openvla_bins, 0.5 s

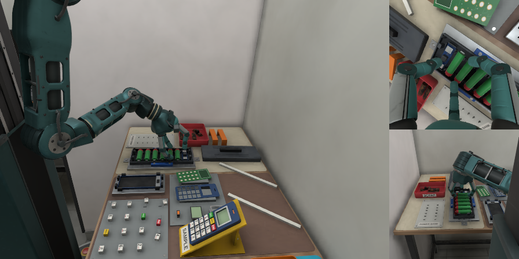R -73 72 839, 30 82 49, -95 31 6, 59, tips 0 -35 152, 34 19 153, -34 20 153. Base. Camera 496, 5 -88 -46

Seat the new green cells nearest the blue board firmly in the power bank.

128 129 129 128 128 128 80 128 120 127 130 129 129 126 129 129 128 128 128
